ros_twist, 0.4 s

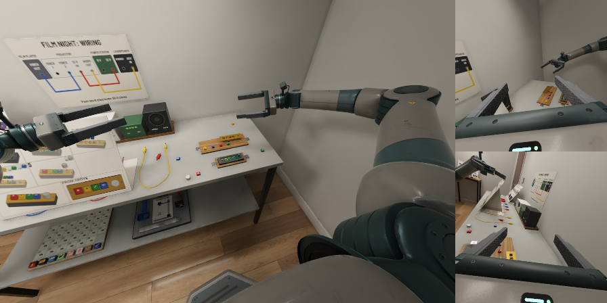R 718 -394 196, 54 81 -20, 84 -51 19, 128. L 680 100 299, 35 -93 -7, -93 -36 3, 128. Camera 129 -38 548, 65 -32 -69, -44 -90 0

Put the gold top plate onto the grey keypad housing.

right_twist: {linear: {x: 0.016, y: 0.015, z: -0.065}, angular: {x: -0.55, y: 0.33, z: 0.24}}
right_gripper: {position: 0.052}
left_twist: {linear: {x: 0.000, y: -0.001, z: 0.000}, angular: {x: 0.00, y: 0.00, z: 0.00}}
left_gripper: {position: 0.128}
